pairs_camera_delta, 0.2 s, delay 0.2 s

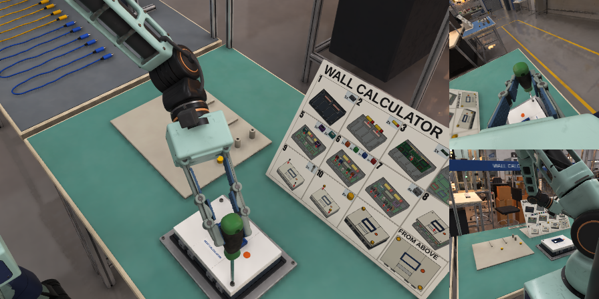R 8 122 663, 33 92 -22, -93 27 -25, 32. Base. Camera 790, 0 -68 -73

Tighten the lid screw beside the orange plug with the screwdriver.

position x=+2 y=+1 z=+3 rotation rx=+0.0 ry=+5.4 rz=+5.7 grip=-32 | base forward=+0 left=+0 turn_left=+0.0
